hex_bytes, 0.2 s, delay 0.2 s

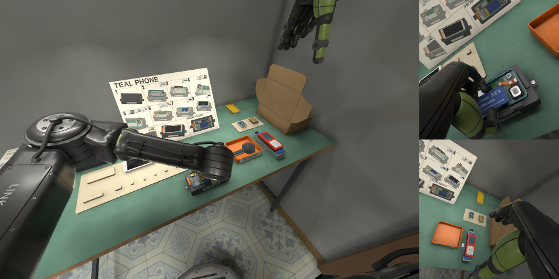R 184 67 352, 0 100 0, -17 0 99, 96, tips 15 -12 123, 21 106 124, 4 106 125, -13 107 122, -28 104 102. L -4 441 301, 7 100 2, 45 -1 -89, 16, tips 17 -25 107, 17 -67 108, 6 -45 65, -10 -43 57, -22 -41 52. Base. Head -10 42. Camera 486, 0 67 74, 100 0 0

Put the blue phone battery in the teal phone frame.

7F98018028008008000008008008008008008008008008008008008008008008007FC803818800800800FD0800800800800800800800800800800800800800800800800800800800800
